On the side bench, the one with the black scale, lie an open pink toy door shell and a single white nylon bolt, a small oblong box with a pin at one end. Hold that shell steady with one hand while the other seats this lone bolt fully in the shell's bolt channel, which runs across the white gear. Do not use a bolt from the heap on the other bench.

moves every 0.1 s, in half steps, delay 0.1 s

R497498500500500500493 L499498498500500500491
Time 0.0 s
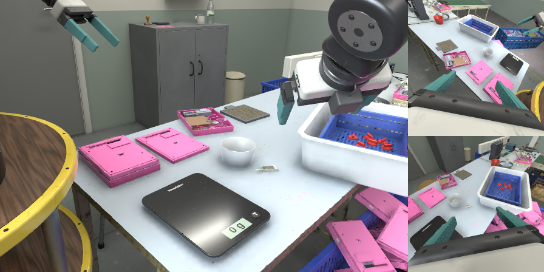C525 R554552379512566574598481501110e483445320 L436542479573566482479497402110e371433433

R497504510500502500500 L505504504
R495514524498506501485 L517512510500502500482
R495524541497514502500 L536522519501506502500
R495528551494524505493 L552530527502514503475
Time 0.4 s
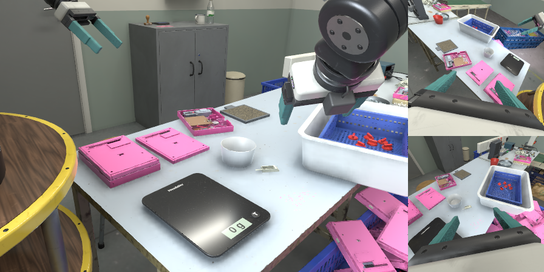C525 R554554382514566573598482498095e484445321 L439544481572567481478497403096e372434435

R493528552492530506500 L561536533502520503500
R494524546492534506492 L563540536504526505491
R495522541492536506500 L561538533504530505500
R496522535490534507493 L558536529504530505491
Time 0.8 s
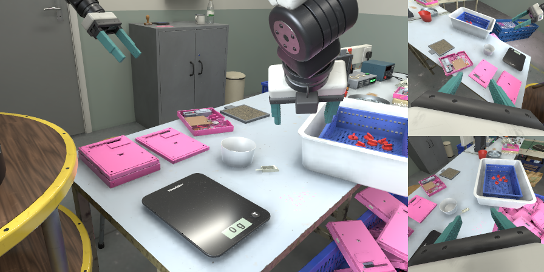C525 R553560393527571565596486476080e483444327 L452552489566569470461498408074e381442448

R495520534491534509500 L554536530506530505500
R496520532493536507493 L551536530506532505491
R494522532493534507500 L551536530506532505500
R492524530493534510492 L551538530506530505491
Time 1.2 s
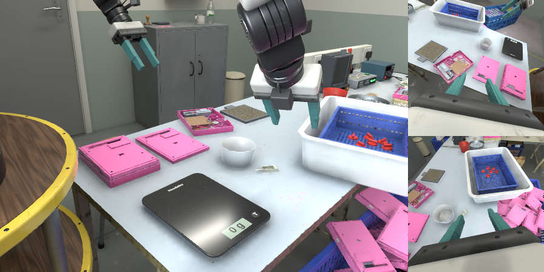C525 R552565401538577552587489452066e482443333 L464561496554573458440498420056e393456460

R494524532493534510500 L552544527505530504500
R494522532494534509492 L553548528507530503490
R494524532495536511500 L549550526508530504500
R495526534495536511493 L542548521508532504491
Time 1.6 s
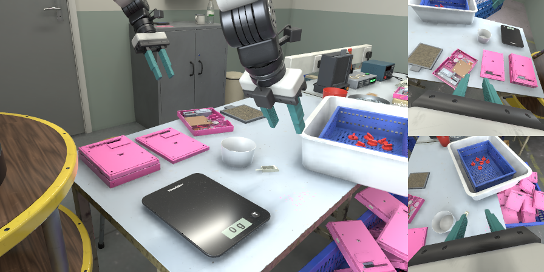C525 R551571408543582538573493432050e478443351 L475571503540577450423499436037e407474469

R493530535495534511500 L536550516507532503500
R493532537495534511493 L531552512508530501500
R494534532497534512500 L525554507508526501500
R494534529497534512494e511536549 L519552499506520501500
